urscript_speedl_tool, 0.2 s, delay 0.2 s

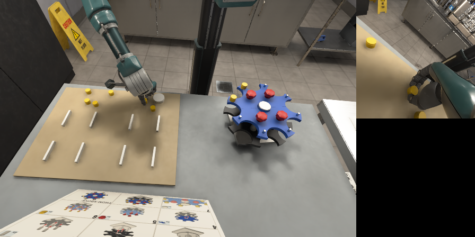R -128 582 524, 0 100 0, -2 0 100, 16, tips 15 30 125, 24 60 126, 7 61 126, -10 40 66, -21 39 59. Base. Camera 611, 3 81 59, 100 -4 0

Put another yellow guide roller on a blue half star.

speedl(in_tool([-0.126, -0.057, -0.106, 0.00, -0.01, 0.22]), a=5)
rq_move(255)
set_thumb([0.000, 0.009, -0.003])
set_index([-0.001, -0.008, -0.003])
set_middle([0.000, -0.007, -0.003])
set_ring([0.000, 0.000, -0.006])
set_little([0.000, 0.000, 0.000])
set_base([0.000, 0.000, 0.00])
